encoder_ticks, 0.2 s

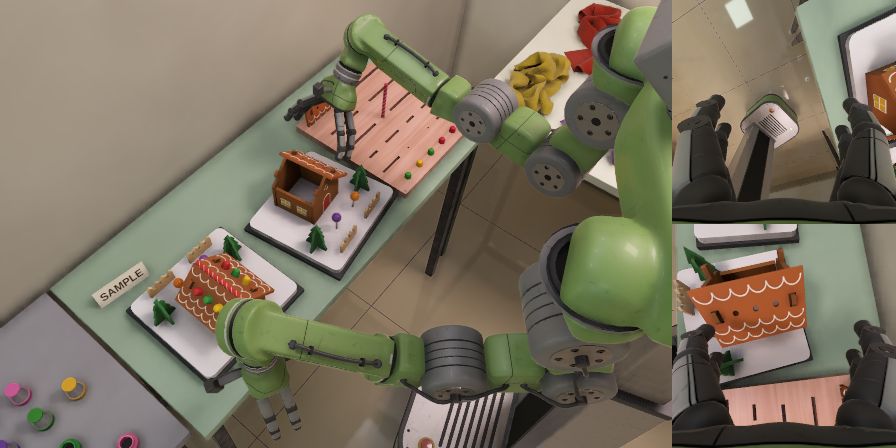R joints 20 10 73 17 73 -116 45, 622 -240 123, 24 51 -83, 93 -37 4, 126, tips 18 -83 141, 18 83 141, -18 83 141, -18 -83 141. L joints 20 -19 89 47 110 159 -133, 460 337 136, 0 0 -100, 74 -67 0, 126, tips 18 74 147, 18 -74 147, -18 -74 147, -18 74 147. Torso joints 719. Base. Camera 236 586 1100, 21 -52 -83, -92 -38 0
2270,2163,2879,2237,2879,725,2560,126,18,-83,141,18,83,141,-18,83,141,-18,-83,141,2280,1827,3062,2586,3301,3863,539,126,18,74,147,18,-74,147,-18,-74,147,-18,74,147,719,0,0,2048

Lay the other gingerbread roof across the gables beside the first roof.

2290,2083,2909,2318,2761,854,2607,126,18,-84,142,18,83,141,-18,84,140,-18,-83,141,2280,1827,3061,2586,3301,3862,539,126,18,74,147,18,-74,147,-18,-74,147,-18,74,147,719,0,0,2048
